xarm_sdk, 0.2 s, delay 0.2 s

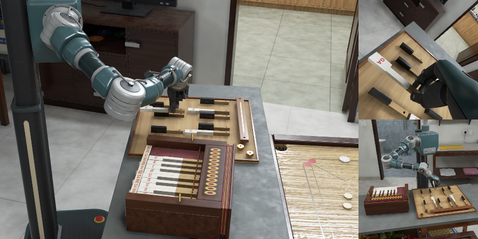R 431 -68 98, 1 0 -100, 11 99 0, 7, tips 15 36 126, 21 59 126, 2 57 125, -10 41 66, -21 39 60. Base. Camera 229 -1686 960, 12 86 -49, 99 -12 2
arm.set_servo_cartesian([431.0, -68.2, 98.0, 179.9, 0.5, 173.8])
arm.set_gripper_position(63)
arm.move_thumb(14.8, 36.2, 125.7)
arm.move_index(20.9, 59.5, 125.7)
arm.move_middle(2.4, 57.1, 124.7)
arm.move_ring(-9.9, 40.6, 66.2)
arm.move_little(-21.5, 39.0, 59.8)
base.move(0.0, 0.0, 0.0)

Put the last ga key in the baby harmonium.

arm.set_servo_cartesian([433.1, -140.7, 154.3, 180.1, -0.6, 173.4])
arm.set_gripper_position(0)
arm.move_thumb(15.3, 54.7, 119.6)
arm.move_index(20.5, 51.0, 122.9)
arm.move_middle(3.4, 49.5, 121.3)
arm.move_ring(-10.0, 40.7, 66.2)
arm.move_little(-21.1, 39.8, 59.4)
base.move(-0.2, 0.0, 0.0)
